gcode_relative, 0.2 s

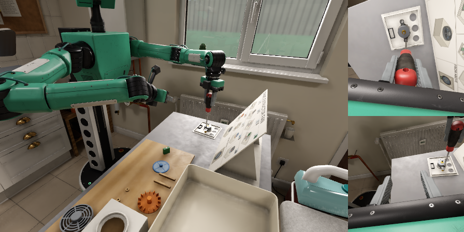R 539 -219 234, 11 88 -46, 99 -12 0, 56. L 725 -72 186, 0 0 -100, 83 -56 0, 33. Base. Camera 810 -886 525, -28 84 -47, 94 33 3

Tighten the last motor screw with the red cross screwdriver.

T2 G91 G1 X-0.1 Y0.3 Z-0.2 A-0.2 B0.0 C22.9 S0.1
